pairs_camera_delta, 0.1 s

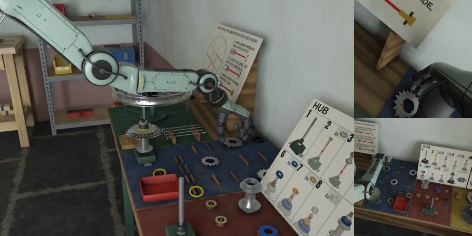R 206 69 1289, 2 93 38, 95 -13 27, 64, tips 19 15 149, 31 97 150, 8 97 150, -13 48 80. Base. Camera 586, -1 -92 -38

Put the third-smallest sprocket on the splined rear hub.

position x=+0 y=+5 z=+2 rotation rx=+0.0 ry=+0.1 rz=-0.1 grip=+1 thumb thumb_x=+0 thumb_y=+0 thumb_z=+0 index index_x=+0 index_y=+0 index_z=+0 middle middle_x=+0 middle_y=+0 middle_z=+0 ring ring_x=+0 ring_y=+0 ring_z=+0 | base forward=+0 left=+0 turn_left=+0.0
